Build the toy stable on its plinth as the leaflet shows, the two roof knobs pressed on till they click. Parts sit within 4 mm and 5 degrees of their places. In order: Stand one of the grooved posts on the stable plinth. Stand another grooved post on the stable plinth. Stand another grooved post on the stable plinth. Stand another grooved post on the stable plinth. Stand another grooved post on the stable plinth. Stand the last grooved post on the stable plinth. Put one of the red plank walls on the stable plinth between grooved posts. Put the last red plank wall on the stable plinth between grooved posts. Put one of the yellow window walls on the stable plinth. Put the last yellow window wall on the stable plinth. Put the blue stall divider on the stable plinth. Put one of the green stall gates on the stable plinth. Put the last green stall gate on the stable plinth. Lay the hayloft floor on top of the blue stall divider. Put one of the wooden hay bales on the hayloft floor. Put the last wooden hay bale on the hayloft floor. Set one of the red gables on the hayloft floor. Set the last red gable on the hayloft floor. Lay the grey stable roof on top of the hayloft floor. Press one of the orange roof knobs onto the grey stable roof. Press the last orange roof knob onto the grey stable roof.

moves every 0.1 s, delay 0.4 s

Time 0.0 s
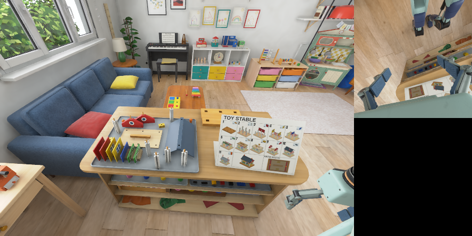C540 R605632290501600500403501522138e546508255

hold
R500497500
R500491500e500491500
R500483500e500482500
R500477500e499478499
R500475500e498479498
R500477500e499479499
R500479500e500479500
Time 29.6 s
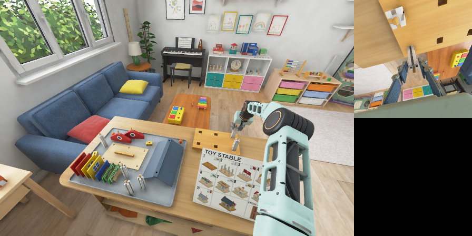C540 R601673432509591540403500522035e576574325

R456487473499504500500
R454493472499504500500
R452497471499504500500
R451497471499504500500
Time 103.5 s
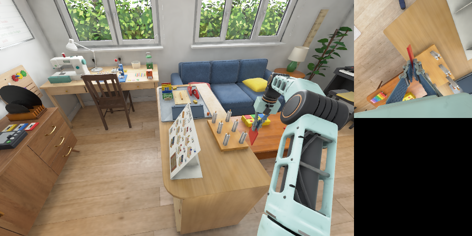C540 R609640397500600500403500522004e576556317

B513467529
B512468527
B511469526
B511470525
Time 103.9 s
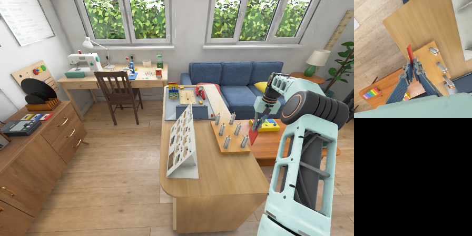C540 R609640397500600500403500522004e576556317

B511472524
B510474523
B509476522
B508477519
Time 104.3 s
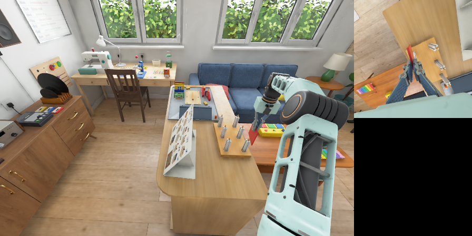C540 R609640397500600500403500522004e577556318

B507479518
B507481516
B506483514
B505485512
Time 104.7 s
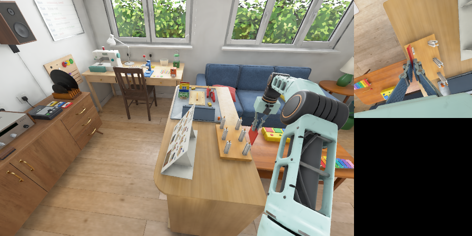C540 R609640397500600500403500522004e576556317

B505487511
B504490509
B503492507
B502494505
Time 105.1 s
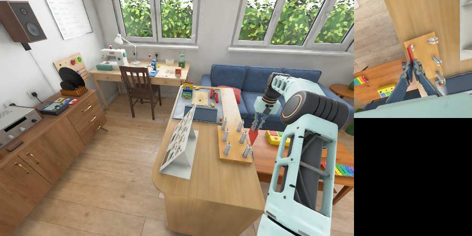C540 R609640397500600500403500523004e576556317

B501496504
hold
hold
hold
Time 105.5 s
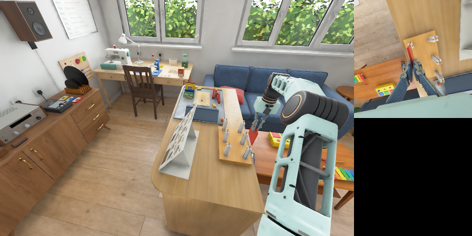C540 R609640397500600500403500523004e576556317

hold
R502503505
R503505509500499500500
R503507510
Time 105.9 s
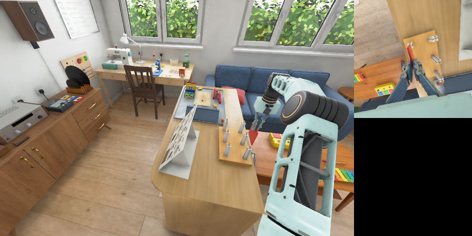C540 R609640397500600500403500522004e576556317

R503505508501499500500
R502503504
hold
hold
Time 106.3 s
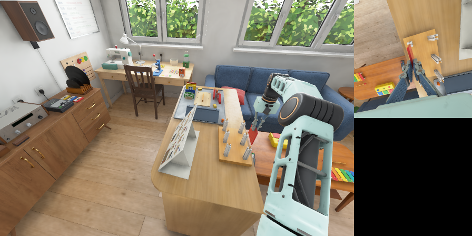C540 R609641399500600500402500522004e576559319

hold
hold
R499501500
R498502500499499500500
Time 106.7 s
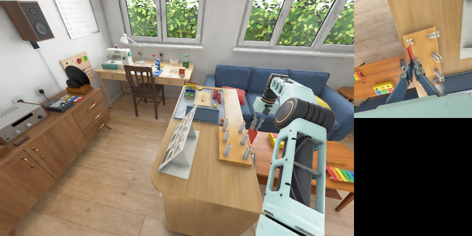C540 R610643401500600500402500521004e577562320

R498504500
R499505500
R500505500
R500505500
R500505500
R500505500
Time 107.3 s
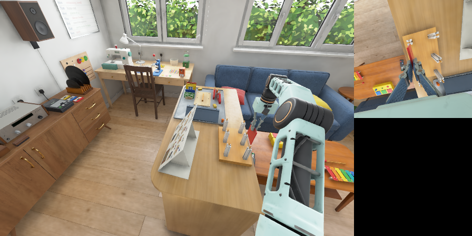C540 R610644401500600500402500520004e576563321

R500505500
R500505500
R500505500
R500505500
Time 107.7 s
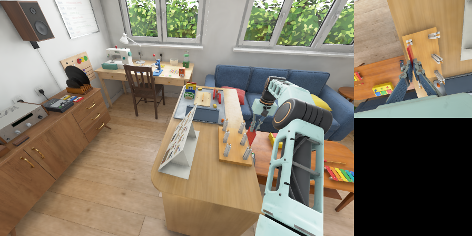C540 R610646401500600499402500520004e576564321

R500505500
R500505500
R500505500
R500505500
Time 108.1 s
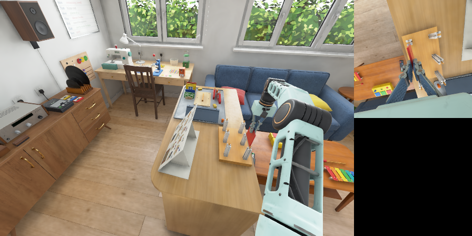C540 R610648401500600500402500520004e577564321

hold
R500501500
hold
hold
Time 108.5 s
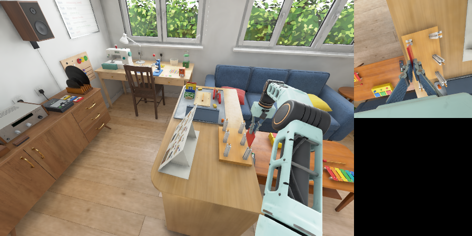C540 R610651401500600500402500520004e577565322

R500505500
R500512500
R500519500
R500522501
R500524500
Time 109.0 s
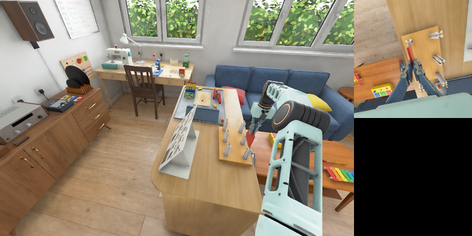C540 R610652401500600500402500520004e577565322

R500525500
R500524500
R500523500
R500519500
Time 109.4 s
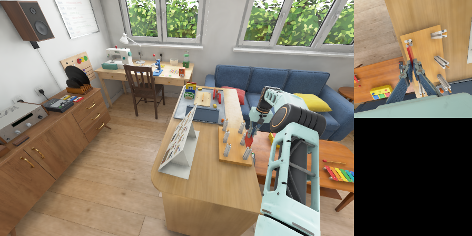C540 R610660401500600499402500520004e577569323

R500514501
R500509501
R500507500
hold
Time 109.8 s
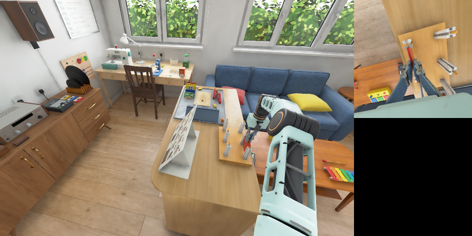C540 R610671401500600499402500520004e578574324

hold
R500501500
hold
R500501500500500500511
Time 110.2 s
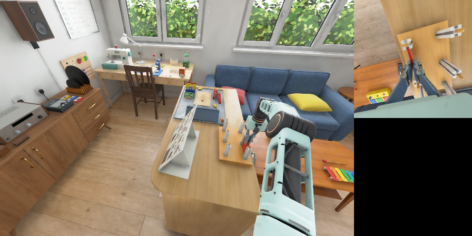C540 R610675401500600500402500520004e578577325

hold
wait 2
R500498500
R500494500
R500488500
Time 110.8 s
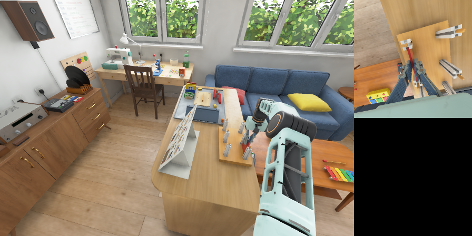C540 R610675401500600500402500520017e578577325

R500479500
R500473500
R500472500
R500476500
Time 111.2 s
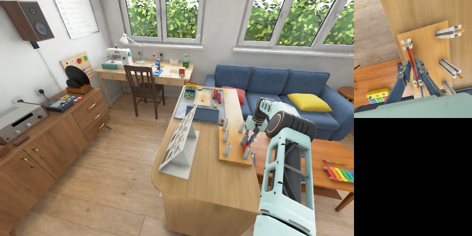C540 R610674401500600500402500520017e578576325

R500483500
R500490500
R500495500
hold
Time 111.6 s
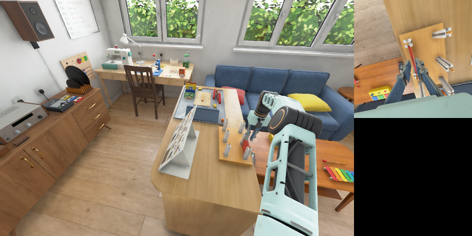C540 R610664401500600500402500520017e578571323

hold
hold
hold
B499502498
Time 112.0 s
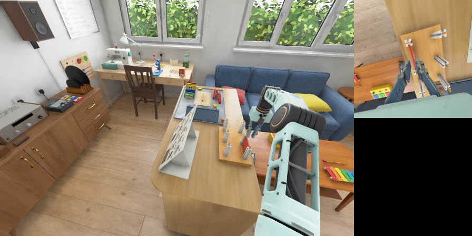C540 R610658401500600500402500520017e577568323

B499505497
B498507495
B497509493
B497512491
B496514490
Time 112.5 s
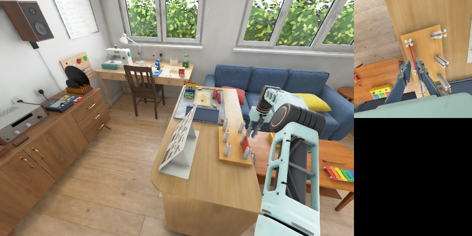C540 R610658401500600500402500520017e577568323

B495516489
B495518487
B495520485
B494522483
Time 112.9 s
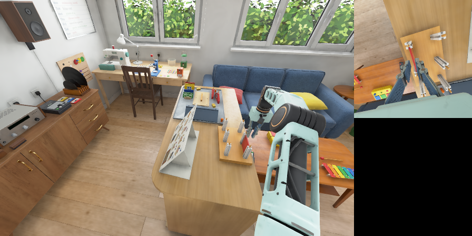C540 R610658401500600500402500520017e577568323

B493524482
B493526481
B492528480
B492530478
